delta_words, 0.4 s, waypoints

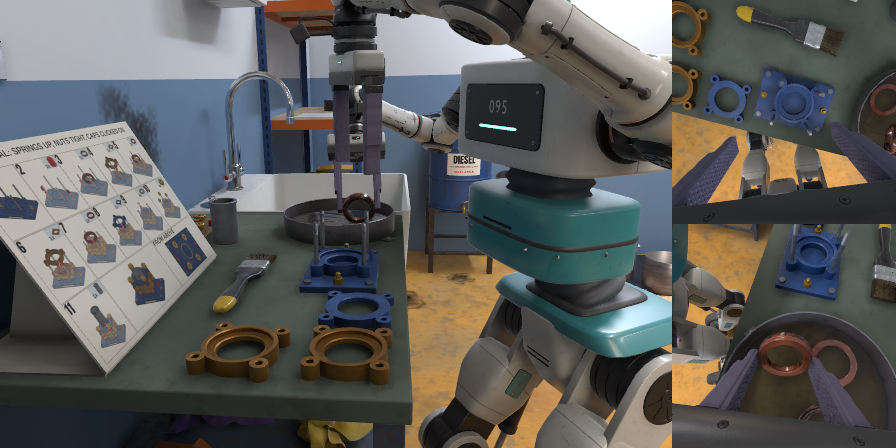R 43 269 1102, 1 85 -53, -100 2 2, 70. L 29 127 835, 0 100 0, -30 0 95, 128. Base. Camera 331, -1 27 96, 100 2 0

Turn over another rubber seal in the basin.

R right 16 down 16 near 3 tipnear 29 ccw 5 close 1 L right 0 tipaway 0
